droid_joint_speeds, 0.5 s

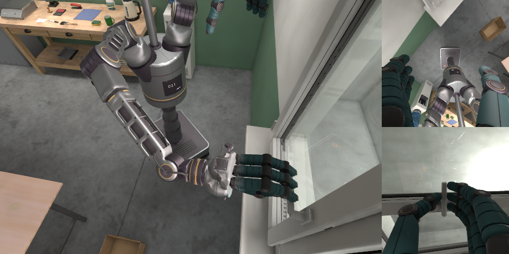R joints 21 57 19 61 -91 -47 43, 1109 -147 1618, 73 67 12, -12 -6 99, 14, tips 0 -26 232, 37 17 235, 0 17 235, -37 17 235. L joints -28 8 -1 83 -18 97 115, 536 133 1771, 0 0 -100, 0 -100 0, 202, tips 0 120 232, 37 -117 234, 0 -117 234, -37 -117 234. Torso joints 428. Camera 1134 -461 2211, -49 29 -82, 56 83 -4

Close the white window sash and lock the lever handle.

[-0.04, 0.05, -0.04, -0.12, -0.07, -0.03, 0.11, 1.00, 0.000, 0.047, -0.019, 0.000, -0.022, -0.009, 0.000, -0.020, -0.009, 0.000, -0.019, -0.009, 0.00, 0.00, 0.00, 0.00, 0.00, 0.00, 0.00, 0.00, 0.000, 0.000, 0.000, 0.000, 0.000, 0.000, 0.000, 0.000, 0.000, 0.000, 0.000, 0.000, 0.000]
